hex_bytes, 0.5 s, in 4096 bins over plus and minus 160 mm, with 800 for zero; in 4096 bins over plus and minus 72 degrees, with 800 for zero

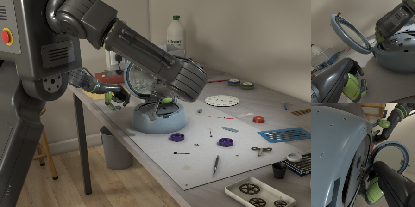R 41 488 1417, 61 51 60, -71 3 70, 0, tips 17 38 106, 19 52 108, 6 43 71, -10 40 63, -21 39 57. L -154 528 1472, 37 93 -1, -79 31 -53, 3, tips 17 -34 107, 18 -60 107, 6 -43 74, -10 -40 66, -21 -39 59. Base. Camera 554, -1 33 94, 100 4 0

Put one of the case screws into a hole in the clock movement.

81980380D800800800FFF800800800800800800800800800800800800800800800800800800800800800F84800800800800800800800800800800800800800800800800800800
